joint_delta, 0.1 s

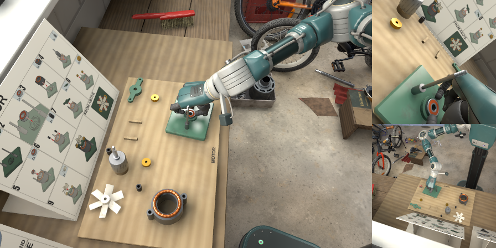R joints 50 59 -74 112 29 -59 45, 522 -202 33, 6 -20 -98, 96 29 -1, 16, tips 17 27 106, 17 72 108, 6 44 66, -10 42 59, -21 41 54. Torso joints 765. Camera 365 280 721, 19 -53 -83, -93 -37 3

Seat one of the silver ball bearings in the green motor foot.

R500500500500500500500498t500501499i501497499m500500500r500500500l501500500
